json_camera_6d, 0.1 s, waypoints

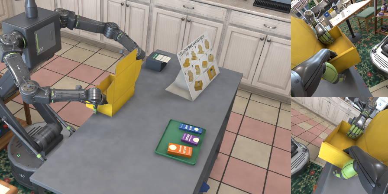R -255 65 1783, -22 70 68, 45 -54 71, 35, tips 15 22 125, 21 71 125, 4 72 125, -12 72 122, -27 74 109. L -147 -63 1963, -25 81 53, 43 -40 81, 41, tips 15 -19 124, 21 -75 125, 4 -75 125, -12 -75 122, -28 -77 110. Base. Camera 1946, 8 -81 -58
{"right": {"position": [-0.255, 0.065, 1.783], "rotation": [-0.865, -0.462, 0.198, 0.452, -0.545, 0.706], "gripper": 0.035, "thumb": [0.015, 0.022, 0.125], "index": [0.021, 0.071, 0.125], "middle": [0.004, 0.072, 0.125], "ring": [-0.012, 0.072, 0.122], "little": [-0.027, 0.074, 0.109]}, "left": {"position": [-0.147, -0.063, 1.963], "rotation": [-0.869, -0.430, 0.246, 0.428, -0.403, 0.809], "gripper": 0.041, "thumb": [0.015, -0.019, 0.124], "index": [0.021, -0.075, 0.125], "middle": [0.004, -0.075, 0.125], "ring": [-0.012, -0.075, 0.122], "little": [-0.028, -0.077, 0.110]}, "base": [0.000, 0.000, 0.000]}

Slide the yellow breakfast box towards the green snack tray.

{"right": {"position": [-0.258, 0.072, 1.789], "rotation": [-0.855, -0.487, 0.178, 0.453, -0.536, 0.712], "gripper": 0.037, "thumb": [0.015, 0.022, 0.125], "index": [0.021, 0.071, 0.125], "middle": [0.003, 0.077, 0.127], "ring": [-0.012, 0.072, 0.121], "little": [-0.028, 0.073, 0.109]}, "left": {"position": [-0.146, -0.053, 1.970], "rotation": [-0.856, -0.476, 0.202, 0.426, -0.426, 0.799], "gripper": 0.037, "thumb": [0.015, -0.024, 0.124], "index": [0.021, -0.072, 0.125], "middle": [0.004, -0.074, 0.125], "ring": [-0.012, -0.075, 0.122], "little": [-0.028, -0.077, 0.110]}, "base": [0.000, 0.000, -0.001]}
